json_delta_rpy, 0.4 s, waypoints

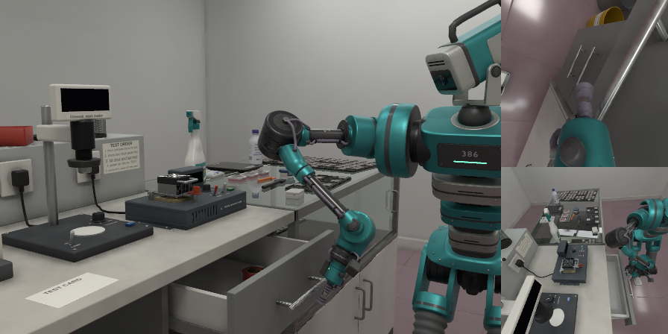R 354 -256 14, 39 -32 -87, 61 -62 50, 40. Camera 1288 130 458, -85 -51 -14, -52 86 0

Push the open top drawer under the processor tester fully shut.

{"arm": {"position": {"x": -0.7, "y": -51.1, "z": -0.6}, "rotation": {"roll": -2.7, "pitch": 2.8, "yaw": -0.7}}}
